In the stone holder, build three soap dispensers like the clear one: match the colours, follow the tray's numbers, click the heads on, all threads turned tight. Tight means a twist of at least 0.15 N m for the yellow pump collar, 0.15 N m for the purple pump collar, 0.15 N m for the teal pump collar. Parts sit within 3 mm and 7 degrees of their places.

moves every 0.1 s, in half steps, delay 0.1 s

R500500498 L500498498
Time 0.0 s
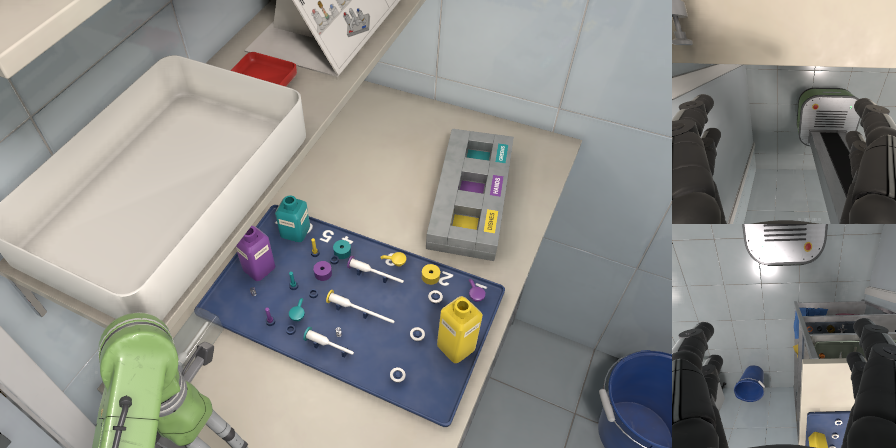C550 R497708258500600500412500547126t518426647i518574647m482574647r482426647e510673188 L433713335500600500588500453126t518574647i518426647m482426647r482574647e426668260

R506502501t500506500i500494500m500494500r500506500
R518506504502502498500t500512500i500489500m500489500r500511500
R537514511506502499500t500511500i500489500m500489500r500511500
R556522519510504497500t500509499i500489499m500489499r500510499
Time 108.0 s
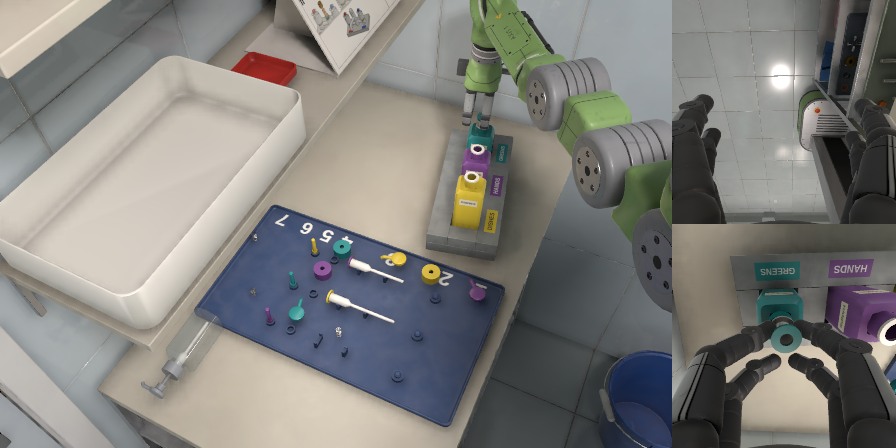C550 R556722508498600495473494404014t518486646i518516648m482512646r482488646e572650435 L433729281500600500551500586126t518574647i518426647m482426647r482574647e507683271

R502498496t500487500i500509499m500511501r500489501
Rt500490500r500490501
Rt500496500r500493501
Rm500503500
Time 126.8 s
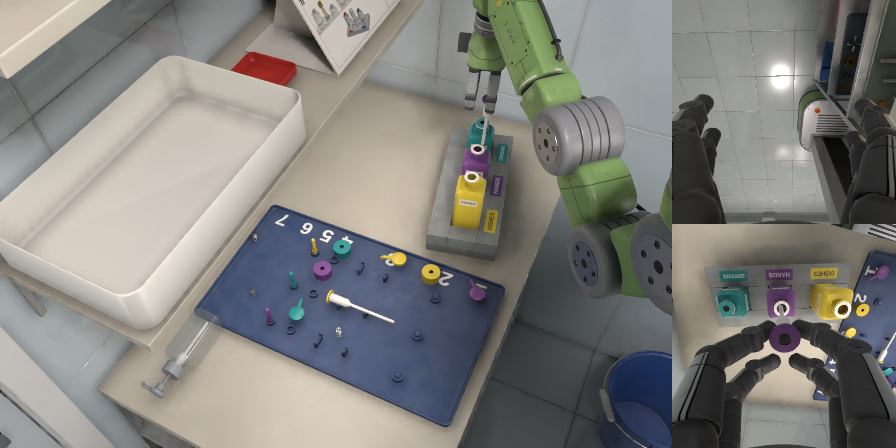C550 R551691484499600496473495404012t518486646i518515647m482512646r482489646e571651415 L433729281500600500551500586126t518574647i518426647m482426647r482574647e507683271

R500522498
R502534496500500500500
R500540498
R500556498e498538496
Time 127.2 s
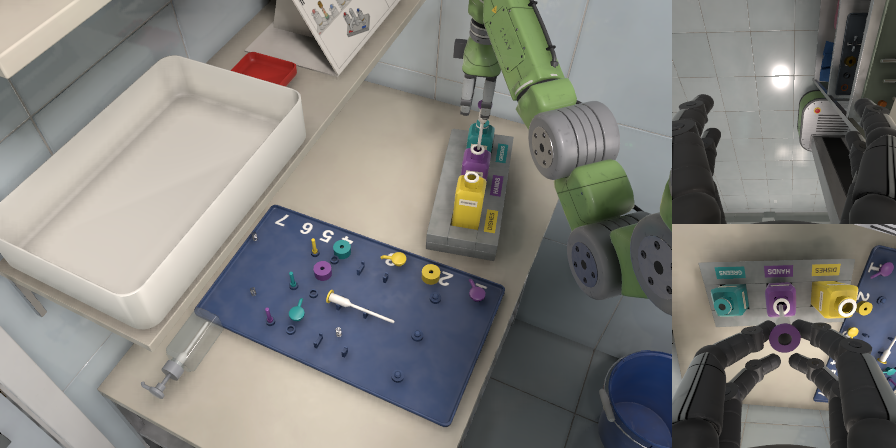C550 R550695484499600495473495404012t518486646i518515647m482512646r482489646e570655416 L433729281500600500551500586126t518574647i518426647m482426647r482574647e507683271

R500566498
R502558496
R502542496
R502532496
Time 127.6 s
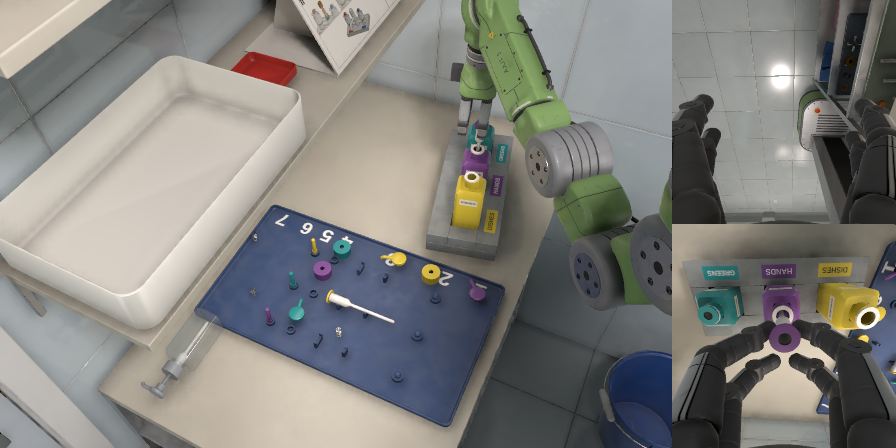C550 R550708484499600495474494404012t518486646i518515647m482512646r482489646e570664415 L433729281500600500551500586126t518574647i518426647m482426647r482574647e507683271

R500530496
R500528498
R500524498
R500512496
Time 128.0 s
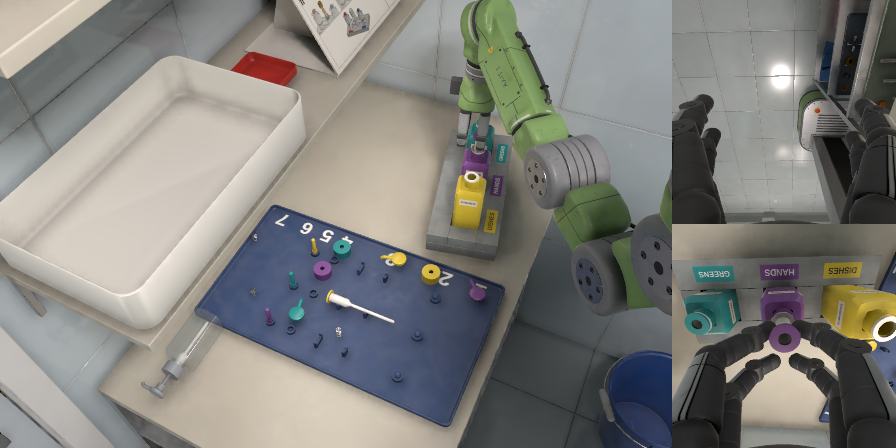C550 R550716484499600495474495404012t518486646i518515647m482512646r482489646e570670414 L433729281500600500551500586126t518574647i518426647m482426647r482574647e507683271

hold
hold
R502498498
Rt500501500
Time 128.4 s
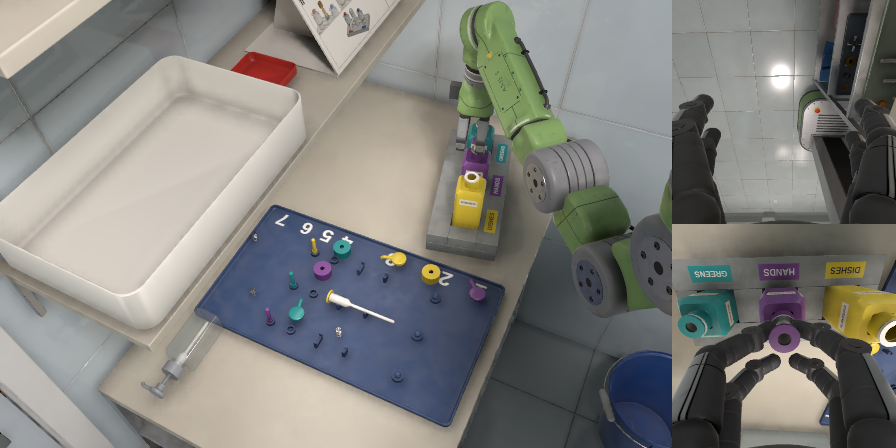C550 R550717484499600495473495404012t518486646i518514647m482512646r482489646e571670414 L433729281500600500551500586126t518574647i518426647m482426647r482574647e507683271

R502500498i500499500
Rt500499500i500501500
Rt500499500i500502500m500502500r500498500
Rt500498500i500503500m500503500r500497500
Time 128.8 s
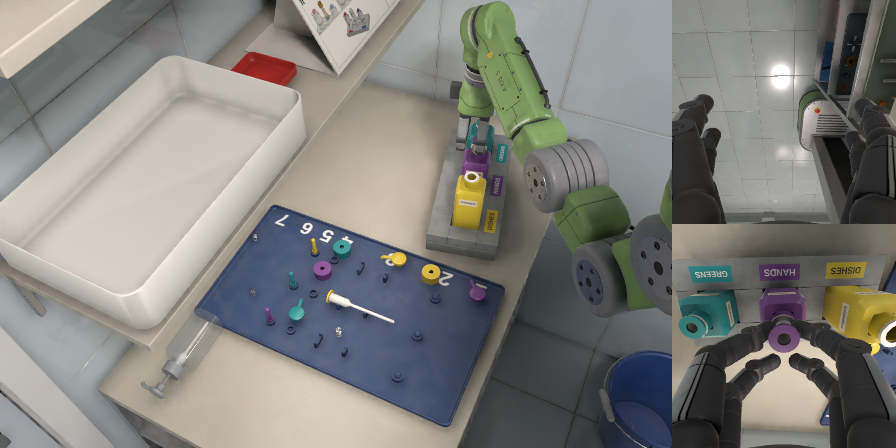C550 R550717484499600495473495404013t518486647i518514647m482512646r482489646e571670414 L433729281500600500551500586126t518574647i518426647m482426647r482574647e507683271

Rt500497500i500503500m500504500r500496500
Rt500494499i500507500m500506500r500493500
Rt500492500i500511500m500509501r500490501
Ri500508500m500508501r500491501
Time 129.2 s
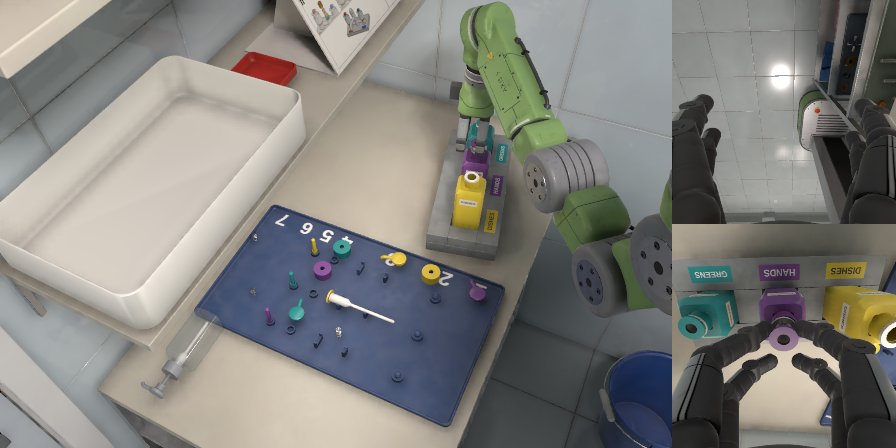C550 R550717484499600495473495404020t518482647i518518647m482516646r482484646e571670414 L433729281500600500551500586126t518574647i518426647m482426647r482574647e507683271

Rt500496500i500504500m500506501
hold
hold
Rr500499500
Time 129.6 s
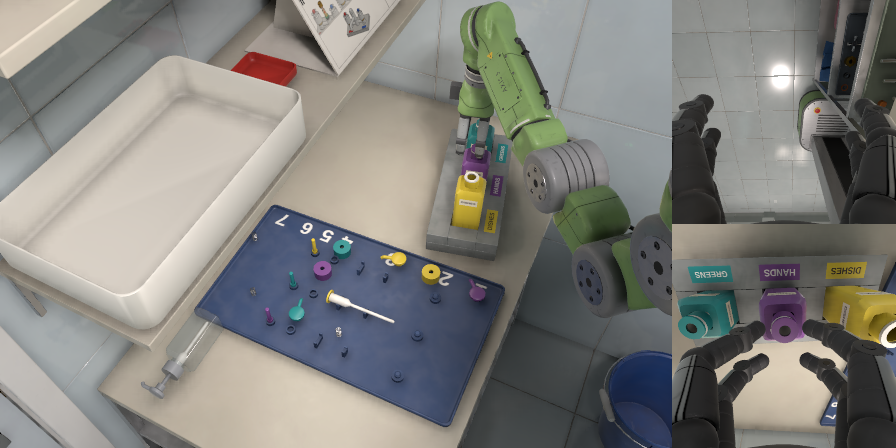C550 R550717484499600495473495404034t518475646i518525647m482524647r482476647e571670414 L433729281500600500551500586126t518574647i518426647m482426647r482574647e507683271

R500498498
hold
R500500498
hold
R502502496
R502502496
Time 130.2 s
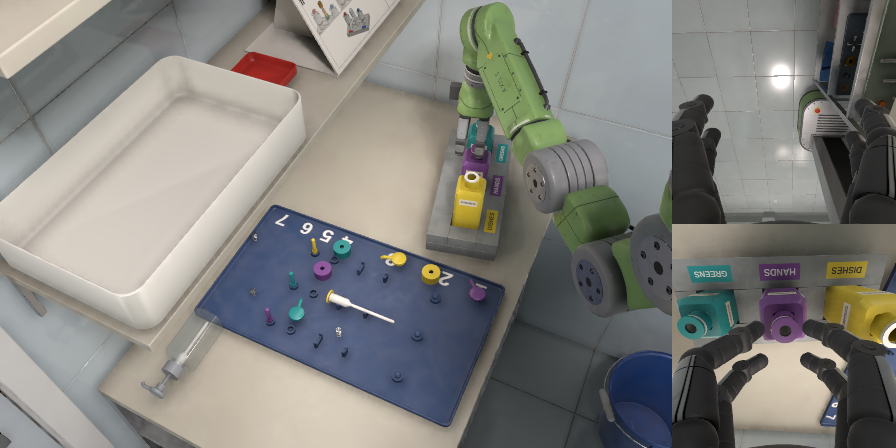C550 R550718484499600495473495404034t518475646i518525647m482524647r482475647e571671414 L433729281500600500551500586126t518574647i518426647m482426647r482574647e507683271

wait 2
R500498498
hold
R500492498
R500480498
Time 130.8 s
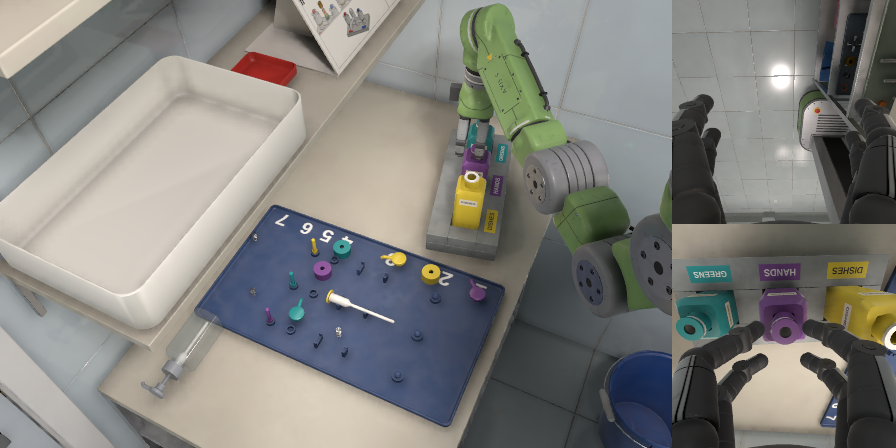C550 R550718484499600495473495404034t518475646i518525647m482524647r482475647e571671414 L433729281500600500551500586126t518574647i518426647m482426647r482574647e507683271

R497472494
R487468485
R471476471
R452490455
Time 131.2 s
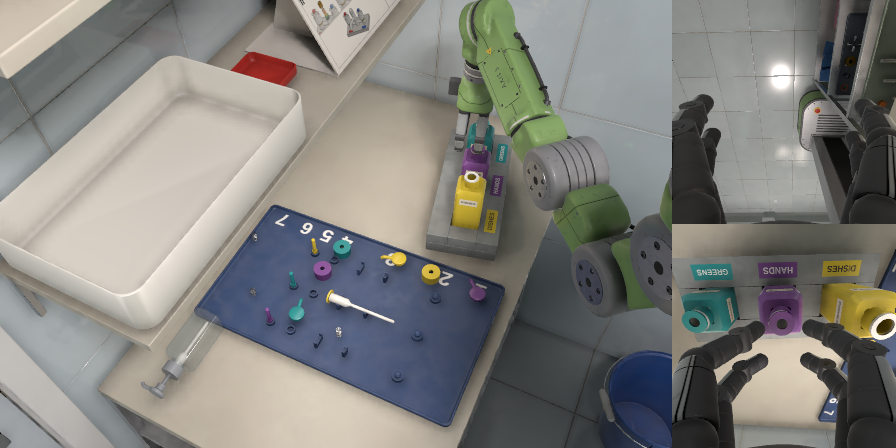C550 R549714483498600495473495404034t518475646i518525647m482524647r482475647e570668413 L433729281500600500551500586126t518574647i518426647m482426647r482574647e507683271

R441508440e476514460
R436522428502500498500e478526450
R441532418e483538440
R452542413
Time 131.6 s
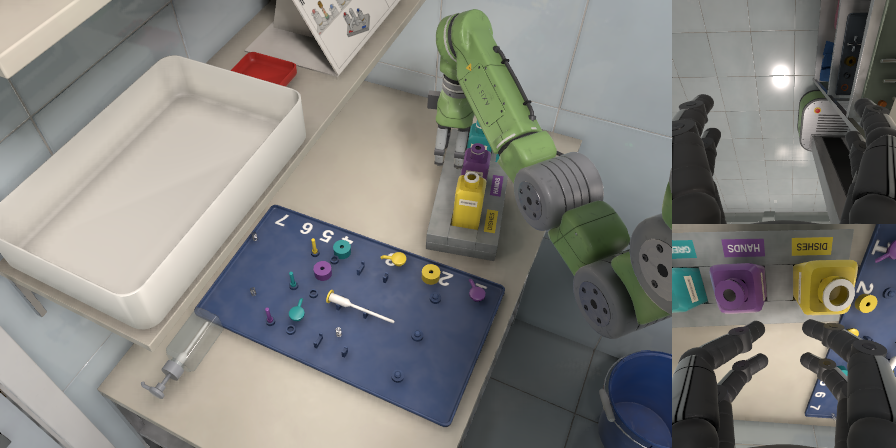C550 R537715472499600496473496404034t518475646i518525647m482524647r482475647e566671405 L433729281500600500551500586126t518574647i518426647m482426647r482574647e507683271

R462546410502500500500
R470552409
R474554409500500500500
R476554409500500500500
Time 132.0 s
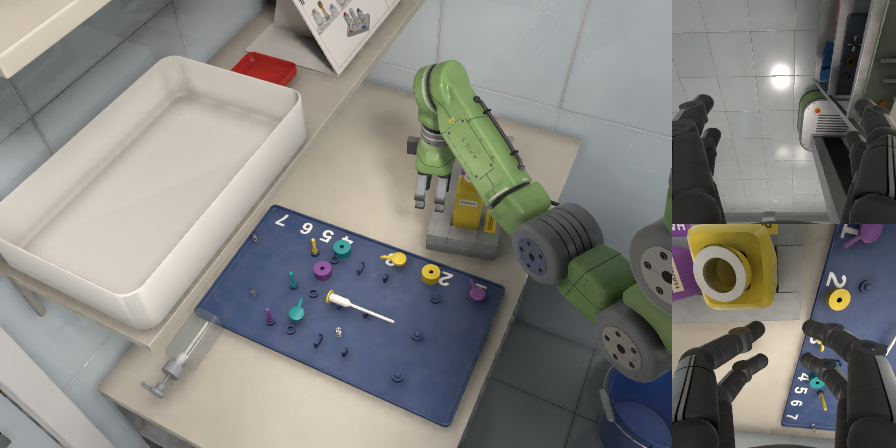C550 R528725453500600498473498404034t518475646i518525647m482524647r482475647e565683390 L433729281500600500551500586126t518574647i518426647m482426647r482574647e507683271

R478552414502500500500
R479548420
R484540436500500500500
R492526457
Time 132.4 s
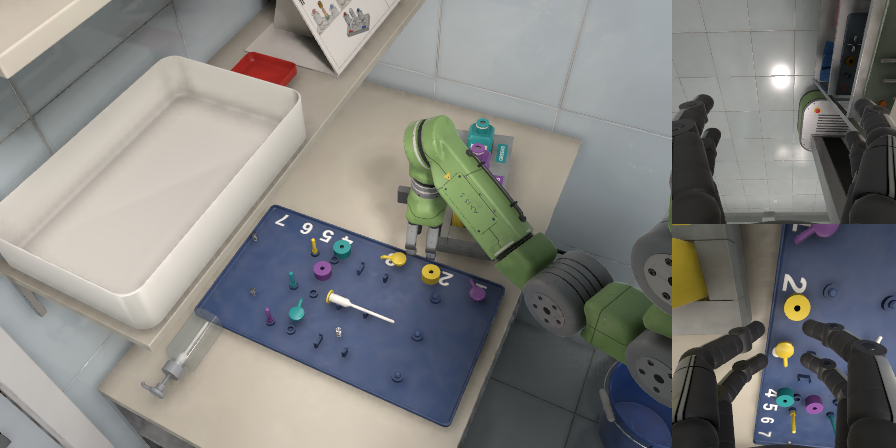C550 R522737433500600500473500404034t518475646i518525647m482524647r482475647e569695374 L433729281500600500551500586126t518574647i518426647m482426647r482574647e507683271

R496514478
hold
hold
R502498500500500500500
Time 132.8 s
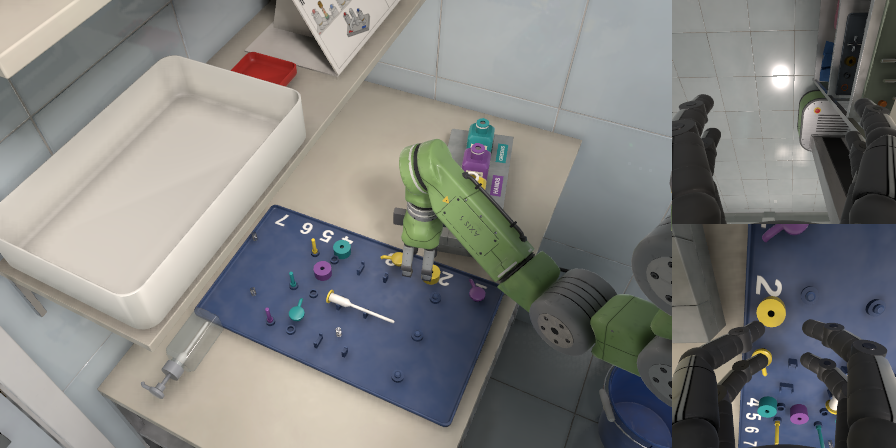C550 R521740428500600500473500404034t518475646i518525647m482524647r482475647e570696372 L433729281500600500551500586126t518574647i518426647m482426647r482574647e507683271

hold
R502494498 L502494498
R502482498e500480500 L502484498e498490500
R502468498e500464500 L502468498e498474500
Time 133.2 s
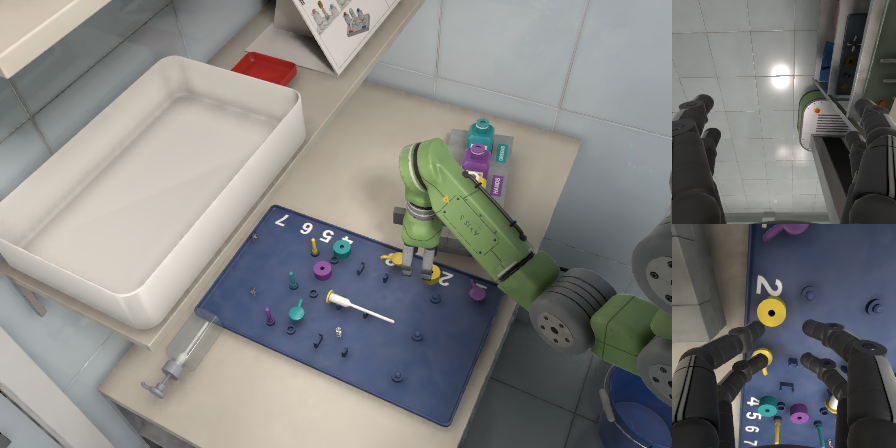C550 R521739429500600500473500404034t518475646i518525647m482524647r482475647e570696372 L433728281500600500551500586126t518574647i518426647m482426647r482574647e507683271

R502454500e498456502 L502452500e498460502
R502450500e498456502 L502448500e498454502
R502450500e498454502 L502450500e498454502
R502452498e498454502 L502452498e498454500
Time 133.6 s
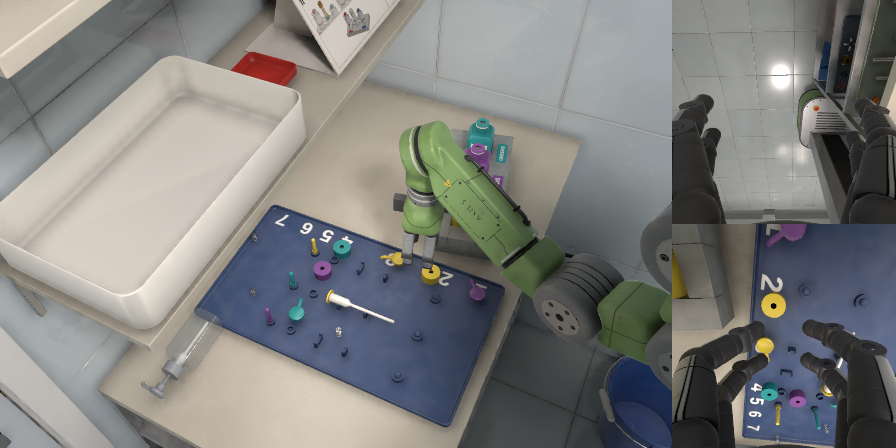C550 R521729429500600500473500404034t518475646i518525647m482524647r482475647e570687372 L433719281500600500551500586126t518574647i518426647m482426647r482574647e507675271

R502456498e500456500 L502456498e498456500
R502460498e500458500 L502458498e498458500
R502468500e500462500 L502468500e500464500
R502480500e500476500 L502482500e500476500
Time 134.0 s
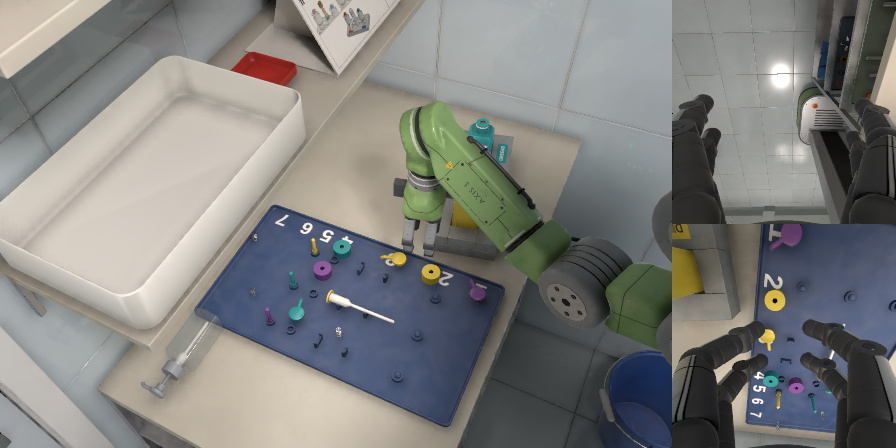C550 R521720429500600500473500404034t518475646i518525647m482524647r482475647e570678372 L433709281500600500550500586126t518574647i518426647m482426647r482574647e507666271

L502494500e498490500
Le498498500
hold
hold
R499502494500492502500t500501500i500499500m500499500r500501500
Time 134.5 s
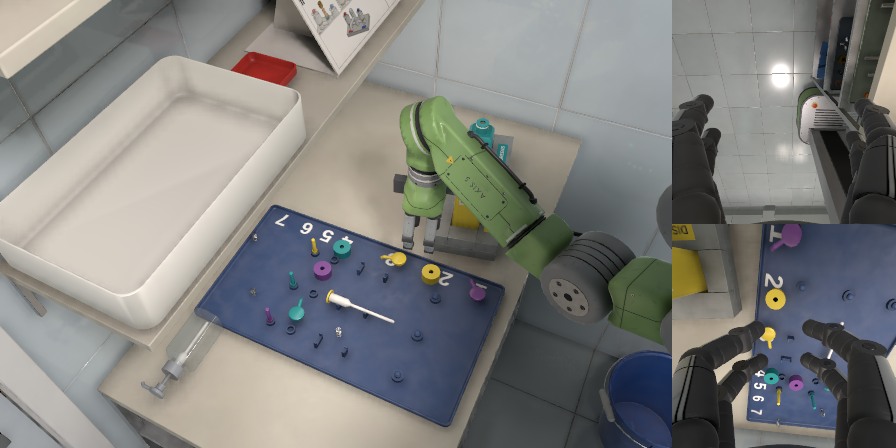C550 R521719429500600500473500404034t518475646i518525647m482524647r482475647e570675372 L433708281500600500551500586126t518574647i518426647m482426647r482574647e507663271

R495506489500482504500t500501500
R491512485497472506500i500497500m500497500r500502500
R488514483497466506500t500501500r500502500
R486514483497464506500
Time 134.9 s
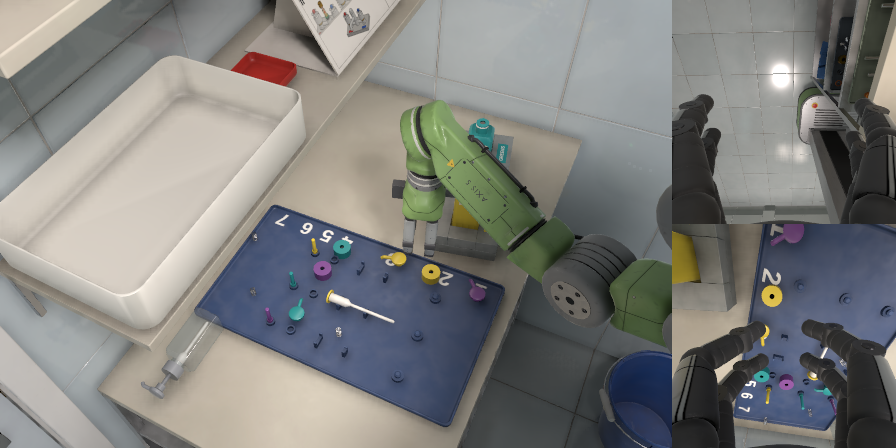C550 R520720427498600499485499401032t518476646i518524647m482523647r482476647e571676371 L433708281500600500551500586126t518574647i518426647m482426647r482574647e507663271

R486514483497462508500t500501500i500498500m500498500r500502500
R488516481495462508500i500499500m500499500r500501500
R488516481495464506500t500501500i500498499m500498499r500502499
R488514483495464506500t500501500i500499500m500499500r500501500
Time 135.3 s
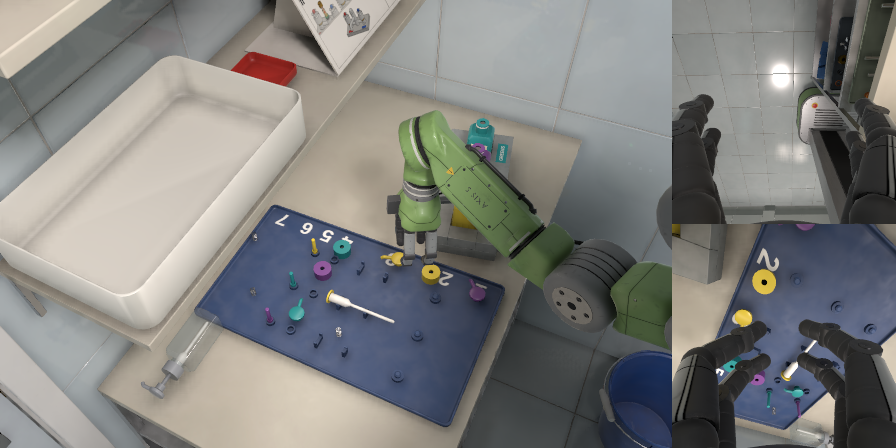C550 R516724423494600495513496401029t518477646i518522647m482521647r482478647e571677370 L433708281500600500551500586126t518574647i518426647m482426647r482574647e507663271

R488514483495464506500i500498500m500498500r500502500
R486514483495464506500i500498500
R486514483495464506500t500501500i500499500m500501500r500501500
R486514483493464505500i500498500m500499500r500501500
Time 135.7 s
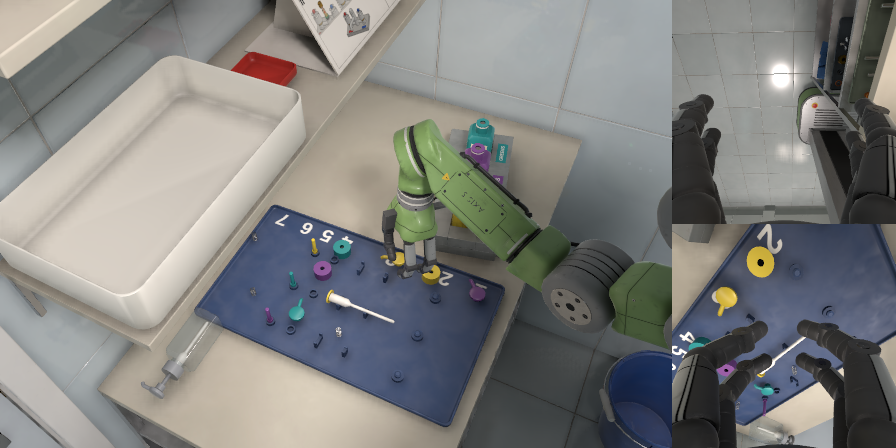C550 R513727419492599490539494408026t518478646i518520646m482519646r482480646e570677370 L433708281500600500551500586126t518574647i518426647m482426647r482574647e507663271

R488516483493462505500r500501500
R488516483494462503500t500501500i500501500m500501500r500499500
R485514485494464503500r500499500
R485512485494464503500
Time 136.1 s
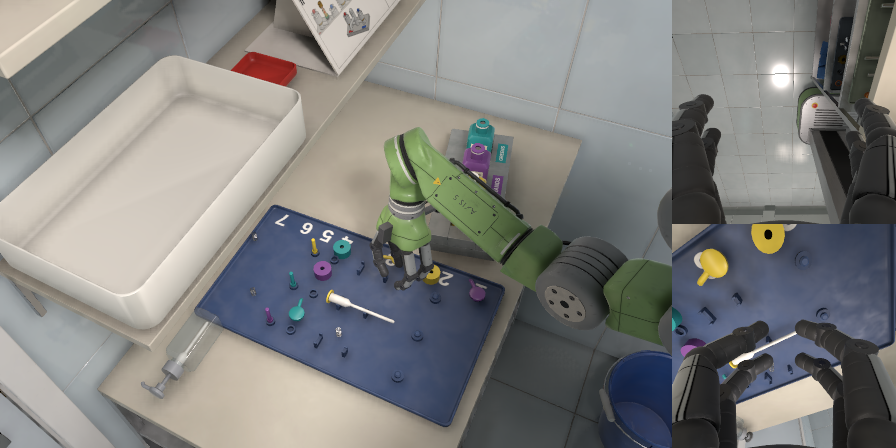C550 R510731415493598483563491423024t518479646i518519646m482519646r482480646e568677371 L433708281500600500551500586126t518574647i518426647m482426647r482574647e507663271

R486514483494464501500
R486514483494464501500
R485514485494464501500
R485514485492464501500
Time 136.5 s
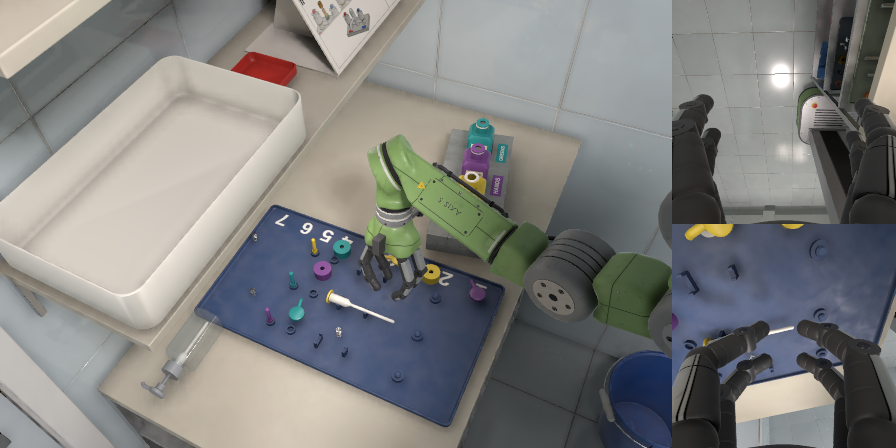C550 R506734412498597477582489443025t518479646i518520646m482520647r482480646e564675374 L433708281500600500551500586126t518574647i518426647m482426647r482574647e507663271

R485514485492464499500
R485512485494464499500
R483512486494464499500
R485512487494464499500
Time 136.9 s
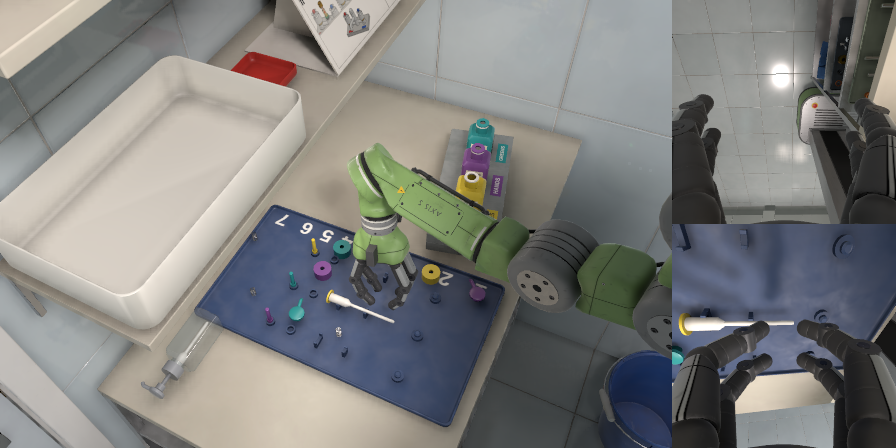C550 R503737409505596472594486468025t518479646i518520646m482520647r482480646e559673376 L433708281500600500551500586126t518574647i518426647m482426647r482574647e507663271

R483512486494464497500
R483512488496464498500
R483510490496464498500
R483510492496464498500
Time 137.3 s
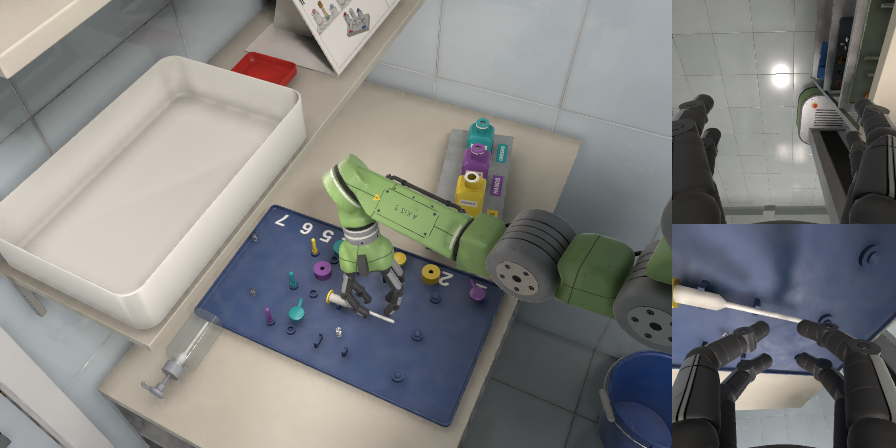C550 R499741406516594470599483499025t518479646i518520646m482520647r482480646e549669379 L433708281500600500551500586126t518574647i518426647m482426647r482574647e507663271

R480510494496464498500
R480508498498464496500
R480506500500464496500
R478504504500462496500
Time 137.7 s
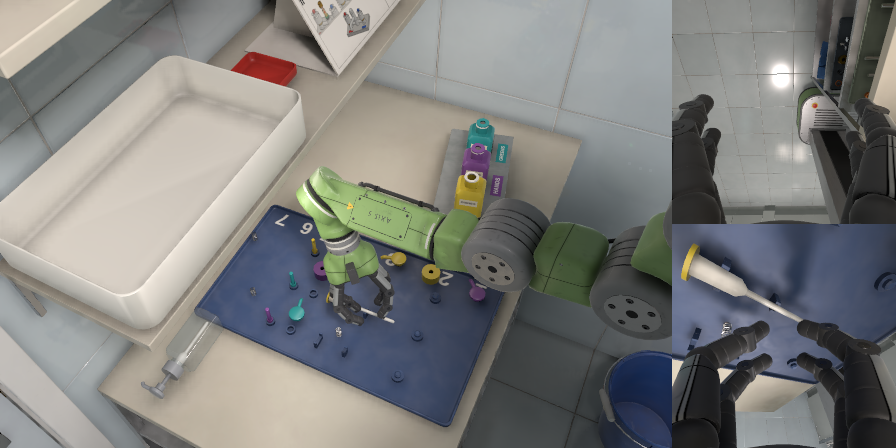C550 R495743405525593473595480523025t518479646i518520646m482520647r482480646e542667381 L433708281500600500551500586126t518574647i518426647m482426647r482574647e507663271

R476502504500462496500
R473498508502462498500
R475498512504462498500
R475498514504462500500
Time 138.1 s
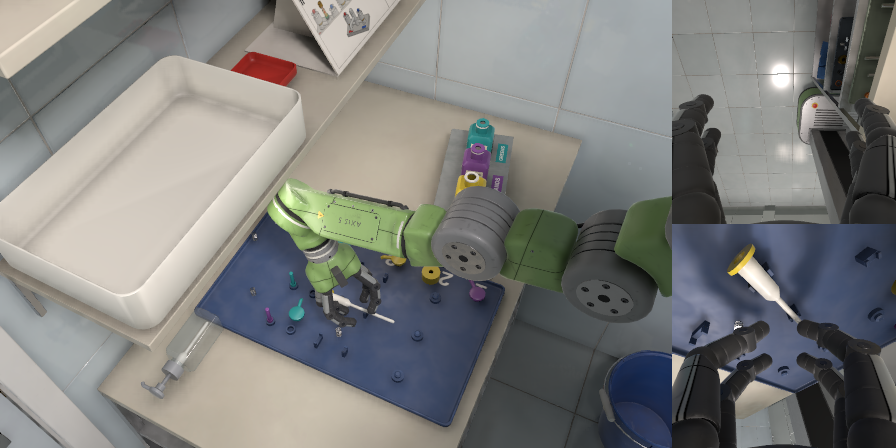C550 R489744406535592482585478548025t518479646i518520646m482520647r482480646e532661382 L433708281500600500551500586126t518574647i518426647m482426647r482574647e507663271

R475498514504462500500
R474496516506462503500
R474496520506462505500
R476500522506462505500
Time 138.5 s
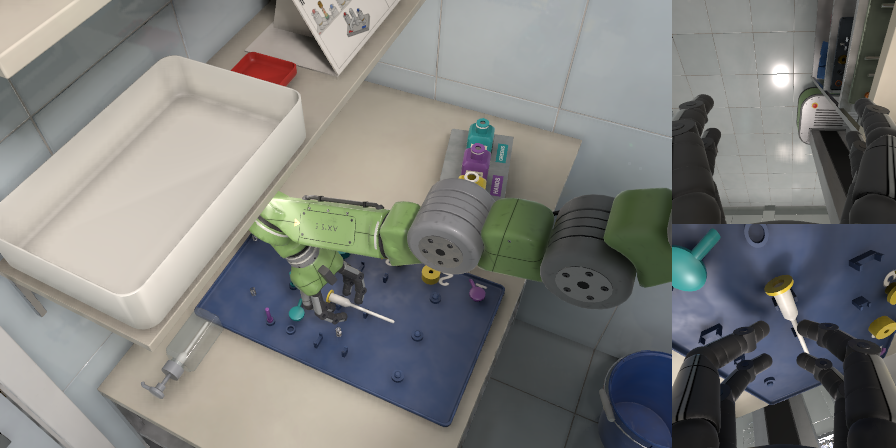C550 R483744410538592495567476570025t518479646i518520646m482520647r482480646e525657382 L433708281500600500551500586126t518574647i518426647m482426647r482574647e508663271

R476500524506464505500
R482500520504470504500
R487500515504478502500
R495500508502488502500
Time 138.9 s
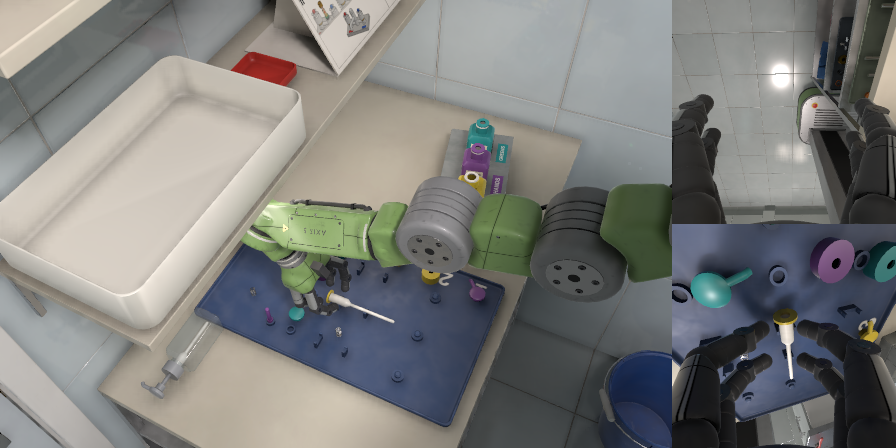C550 R478744415536593508548475584025t518479646i518520646m482520647r482480646e521656381 L433708281500600500551500586126t518574647i518426647m482426647r482574647e508663271

hold
hold
Re504526498
Re504526498
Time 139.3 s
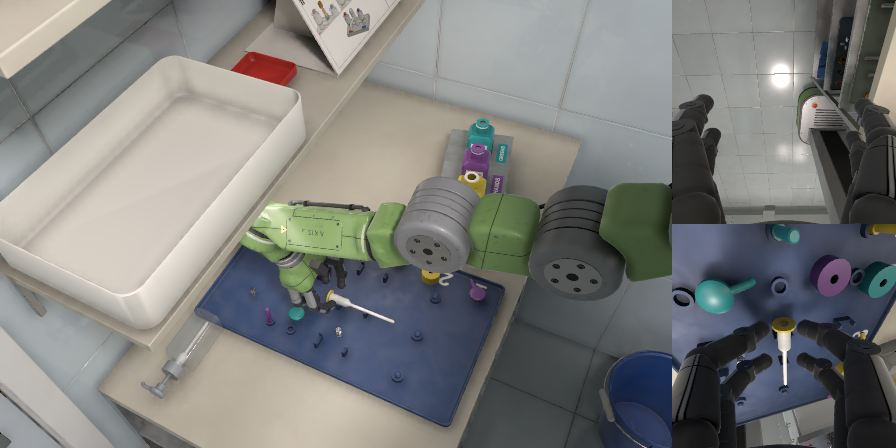C550 R477744416534593510544474586025t518479646i518520646m482520647r482480646e521656381 L433708281500600500551500586126t518574647i518426647m482426647r482574647e508663271

hold
hold
R508504499
R516510497e515532493 Le496498502
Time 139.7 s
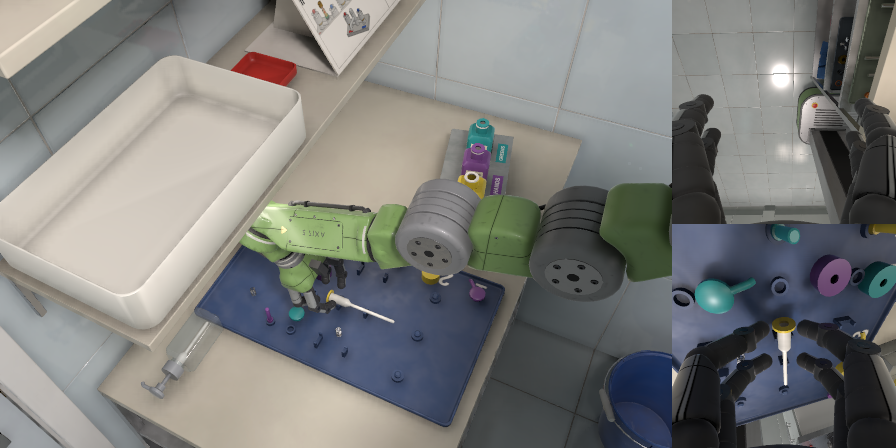C550 R477745416534593510544474586025t518479646i518520646m482520647r482480646e521657381 L433708281500600500551500586126t518574647i518426647m482426647r482574647e507663271

R527520494
R531526493
R527522494
R520516496
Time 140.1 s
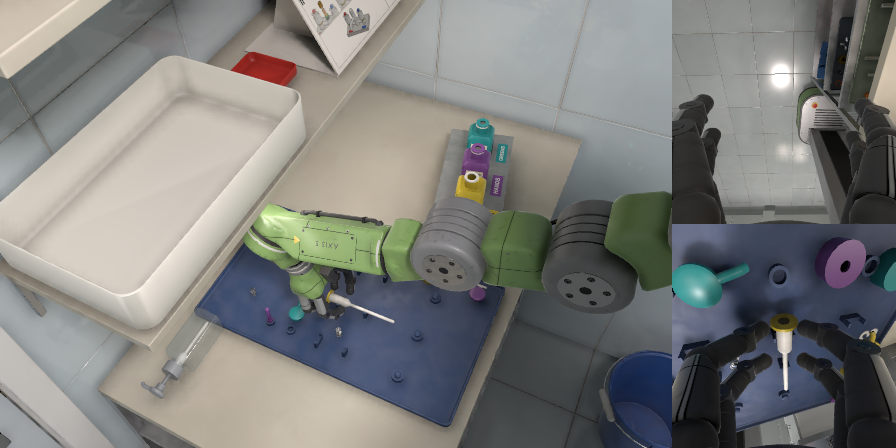C550 R482749415534593510544474586025t518479646i518520646m482520647r482480646e527665379 L433708281500600500551500586126t518574647i518426647m482426647r482574647e508662271

hold
R504502500
hold
Rt500505500i500495500m500495500r500505500
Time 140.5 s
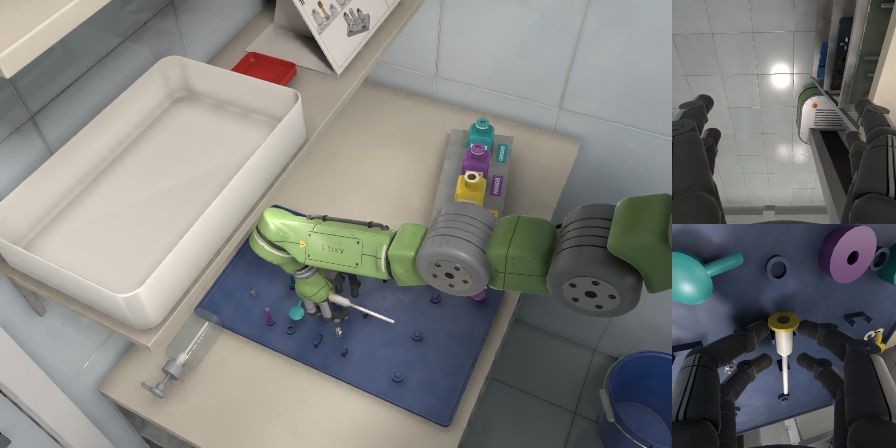C550 R483751415534593510544474586025t518479646i518520646m482520647r482480646e528666379 L433708281500600500551500586126t518574647i518426647m482426647r482574647e507662271

Rt500510500r500509500
Rt500504500m500495500r500504500
Rt500504500i500495500m500495500r500505500
Rt500499500i500499500m500495500r500503500
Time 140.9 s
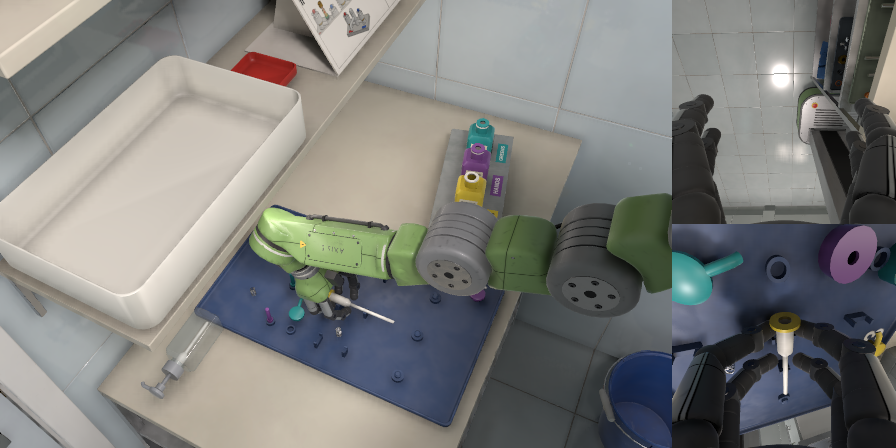C550 R483751415534593510544474586014t518486646i518516647m482515647r482486646e528666379 L433708281500600500551500586126t518574647i518426647m482426647r482574647e508662271

Rt500503499i500496499m500497499r500504499
Rt500505498i500494497m500495497r500505497
Rr500504498
Rt500505499i500493498m500497499r500504499
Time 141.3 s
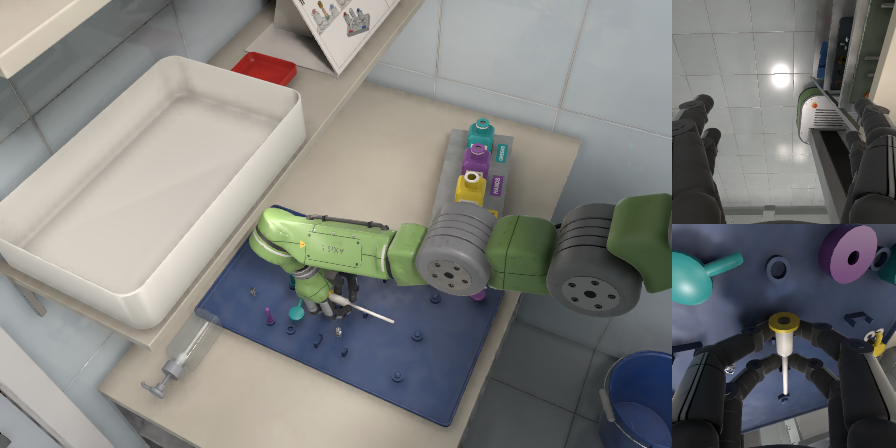C550 R483751415534593510544474586012t518486646i518515646m482510645r482490645e528666379 L433708281500600500551500586126t518574647i518426647m482426647r482574647e508662271

hold
hold
Rt500505498
hold
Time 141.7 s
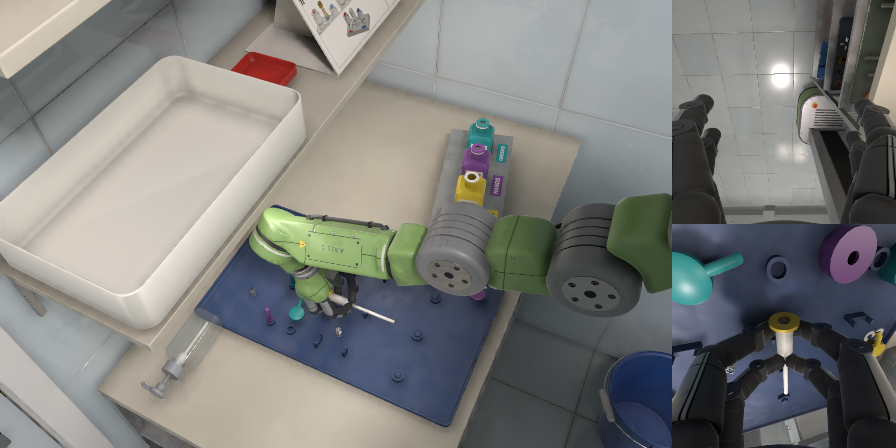C550 R483751415534593510544474586012t518487647i518515647m482509645r482493645e528666379 L433708281500600500551500586126t518574647i518426647m482426647r482574647e508662271

R504490498
R504478498
R508472501
R516470501502504498500
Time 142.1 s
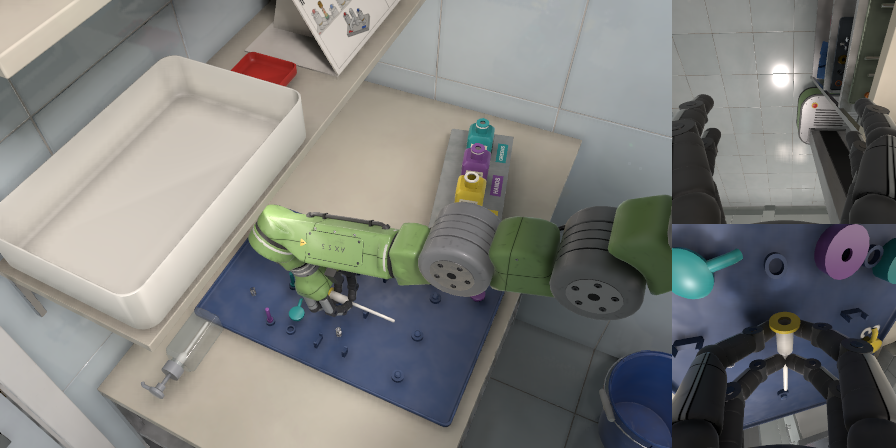C550 R483748415534593510544474586012t518487646i518515647m482508645r482493645e529665378 L433708281500600500551500586126t518574647i518426647m482426647r482574647e508662271

R536476505502510498500
R557486511504518500500
R577490517504524502500
R590484522503530506500
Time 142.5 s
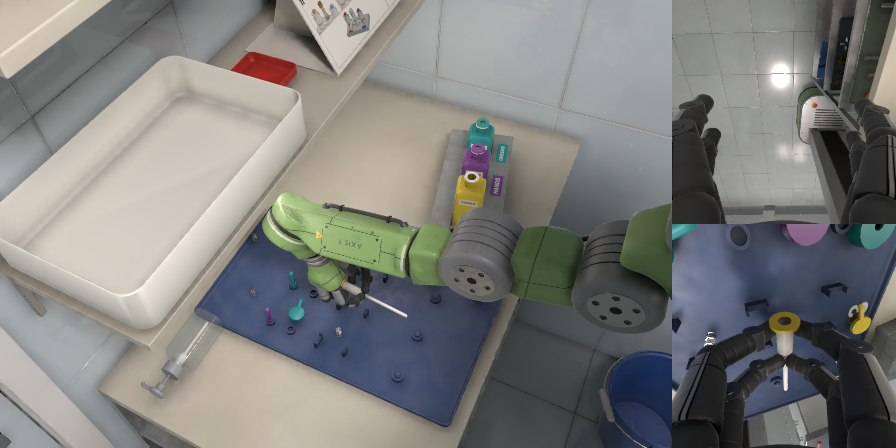C550 R493744417535593509554473580012t518487646i518515647m482508645r482493645e539669377 L432708281500600500551500586126t518574647i518426647m482426647r482574647e507662271

R596478525503532508500
R594476525501534508500
R586476524501534508500e565516494 Le498498502
R580476525503534508500
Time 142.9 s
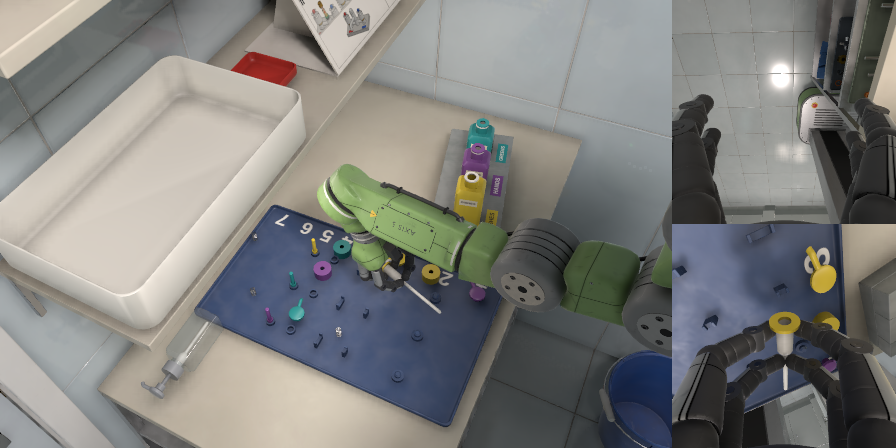C550 R511739422529596503571476566012t518487646i518515647m482508645r482493645e553672375 L433708281500600500550500586126t518574647i518426647m482426647r482574647e507662271

R574476523503534506500
R572476521503536506500
R568478520503536506500
R566480520503534506500
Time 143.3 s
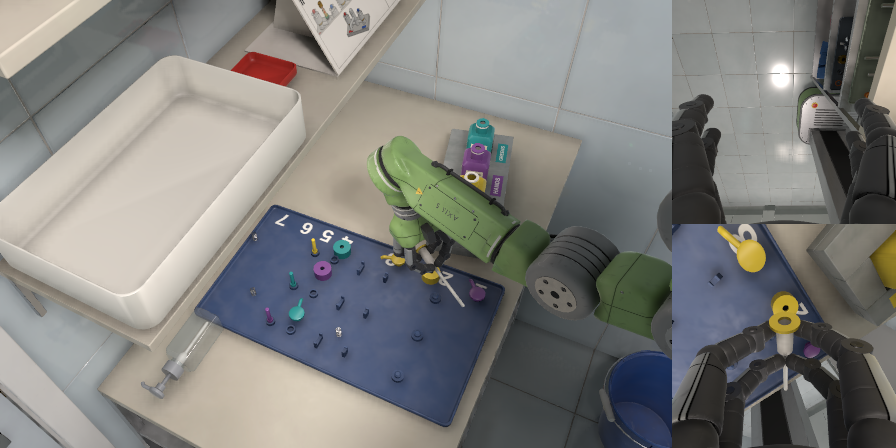C550 R526734427523597499587480544012t518487646i518515647m482508645r482493645e565674373 L433708281500600500551500586126t518574647i518426647m482426647r482574647e507662271

R562480520506534505500
R561480518506536505500
R559480515506536505500
R557480517506536505500
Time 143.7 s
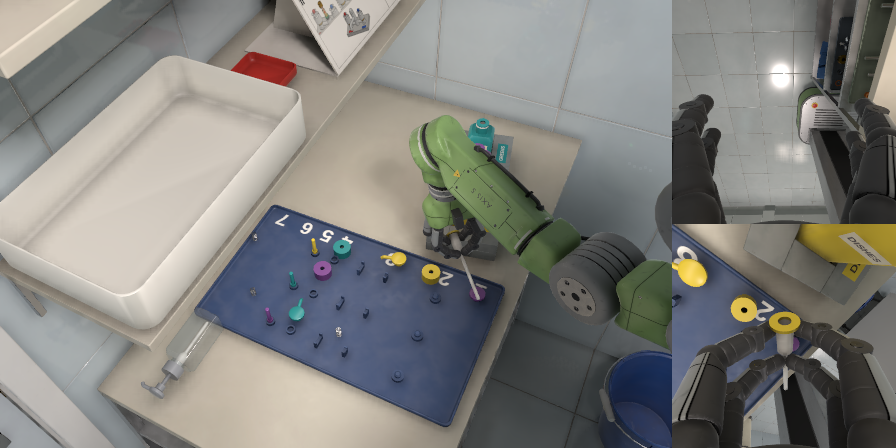C550 R539730431518598497597483519012t518487646i518515647m482508645r482493645e573674371 L433708281500600500551500586126t518574647i518426647m482426647r482574647e507662271

R555482517506534503500
R551482517506534503500
R549484515506536503500
R549484517506536503500
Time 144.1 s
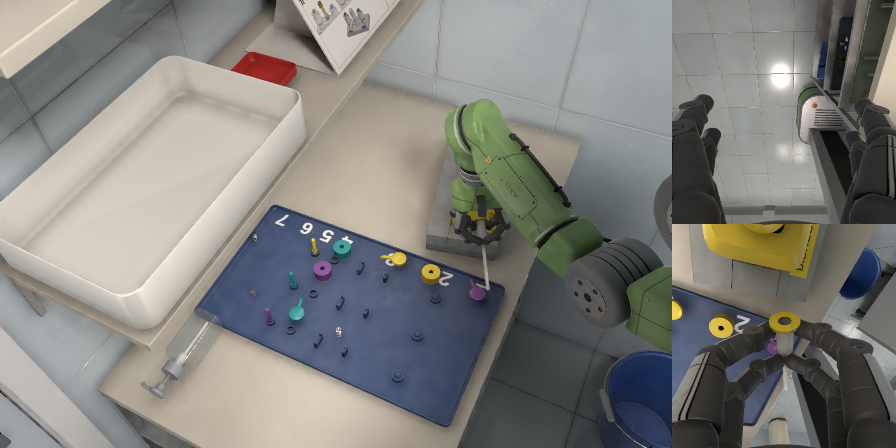C550 R550726435514599497599486492012t518487646i518515647m482508645r482493645e577674369 L433708281500600500551500586126t518574647i518426647m482426647r482574647e507662271

R547488518506536503500
R542488520506536503500
R540488522506536501500
R538492522506536499500
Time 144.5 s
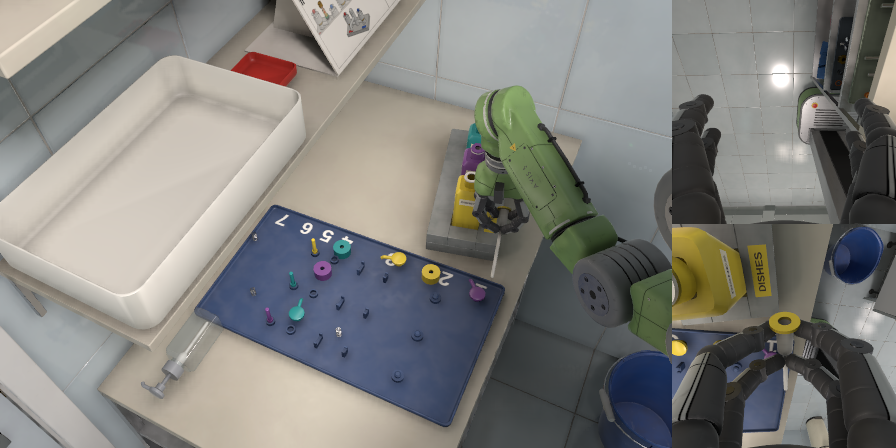C550 R559724439511599498593489466012t518487646i518515647m482508645r482493645e580675369 L433708281500600500551500586126t518574647i518426647m482426647r482574647e507662271

R534494523506536499500
R532496527506536501500
R529496529506536501500
R529498529504538498500
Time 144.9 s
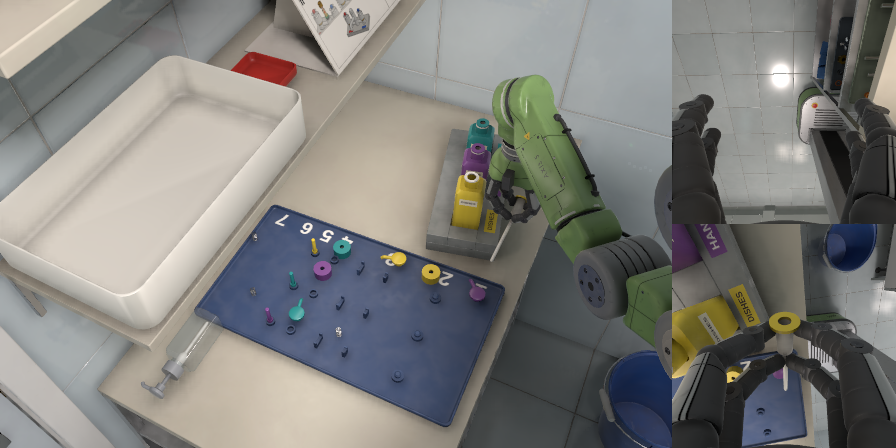C550 R566723445510599499581491441012t518487646i518515647m482508645r482493645e581676372 L433708281500600500551500586126t518574647i518426647m482426647r482574647e507662271

R528500527504538498500
R526500528506536499500
R526500528506536499500
R524498528506536497500
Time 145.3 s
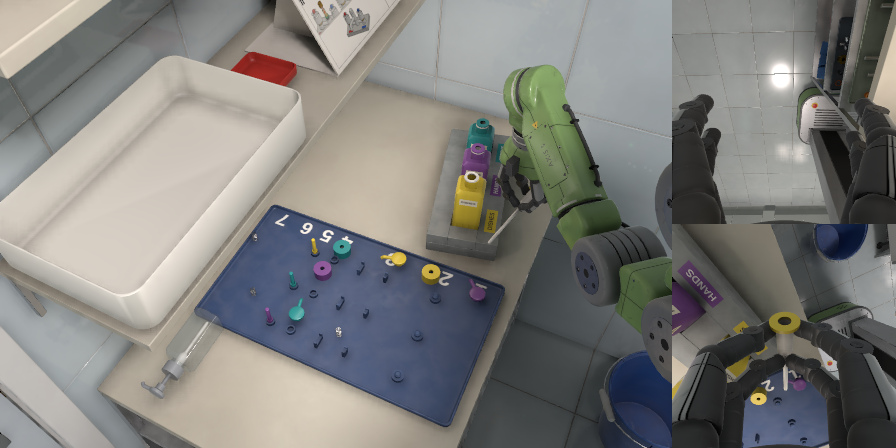C550 R572723451511599499561493421012t518487646i518515647m482508645r482493645e581677377 L433708281500600500551500586126t518574647i518426647m482426647r482574647e507662271

R524498528506536497500
R523500530504536496500
R523500530504536496500
R524500528504536496500
